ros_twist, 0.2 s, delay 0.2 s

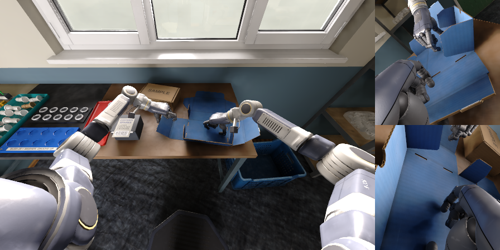R 556 -50 2, 1 1 -100, 31 95 1, 34, tips 16 13 109, 15 80 110, 6 44 74, -10 40 67, -21 39 60. L 563 196 22, 4 -33 -94, -10 94 -33, 34, tips 16 -13 109, 15 -80 110, 6 -44 74, -10 -40 66, -21 -39 60. Base. Head 10 50. Camera 104 13 575, 63 11 -77, 17 -99 0

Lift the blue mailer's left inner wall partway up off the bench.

right_twist: {linear: {x: 0.000, y: 0.000, z: 0.000}, angular: {x: 0.00, y: 0.00, z: 0.00}}
right_gripper: {position: 0.039}
right_thumb: {thumb_x: 0.000, thumb_y: 0.000, thumb_z: 0.000}
right_index: {index_x: 0.000, index_y: 0.000, index_z: 0.000}
right_middle: {middle_x: 0.000, middle_y: 0.000, middle_z: 0.000}
right_ring: {ring_x: 0.000, ring_y: 0.000, ring_z: 0.000}
right_little: {little_x: 0.000, little_y: 0.000, little_z: 0.000}
left_twist: {linear: {x: 0.001, y: -0.051, z: 0.113}, angular: {x: -0.13, y: -0.01, z: 0.00}}
left_gripper: {position: 0.033}
left_thumb: {thumb_x: 0.000, thumb_y: 0.000, thumb_z: 0.000}
left_index: {index_x: 0.000, index_y: 0.000, index_z: 0.000}
left_middle: {middle_x: 0.000, middle_y: 0.000, middle_z: 0.000}
left_ring: {ring_x: 0.000, ring_y: 0.000, ring_z: 0.000}
left_little: {little_x: 0.000, little_y: 0.000, little_z: 0.000}
cmd_vel: {linear: {x: 0.000, y: 0.000}, angular: {z: 0.00}}
head: {pan: 0.00, tilt: 0.00}
